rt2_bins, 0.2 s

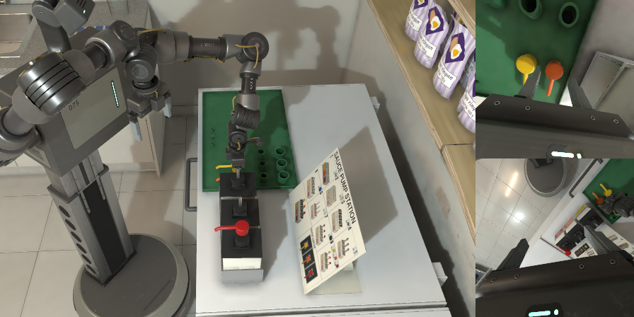R 313 49 542, 0 0 -100, 0 100 0, 110. L 372 378 77, 0 1 -100, 62 -78 -1, 55. Base. Camera 1050 -587 1434, -39 55 -74, 82 58 0

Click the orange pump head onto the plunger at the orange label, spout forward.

0 128 128 128 128 128 128 0 128 128 126 128 128 128 127 128 128 128
